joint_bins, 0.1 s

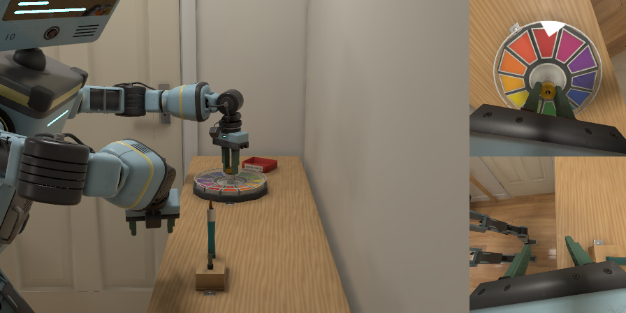R joints 122 51 -112 125 -70 40 -42, 377 -88 99, -11 63 -77, 98 19 1, 68. L joints 93 61 -65 78 -102 92 -122, 540 486 68, 0 0 -100, -70 72 0, 27. Torso joints 417. Base. Camera 574 -1438 621, -1 97 -26, 100 1 0

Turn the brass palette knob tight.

128 128 128 128 128 128 128 157 129 129 127 128 128 127 92 37 128 128 128 128
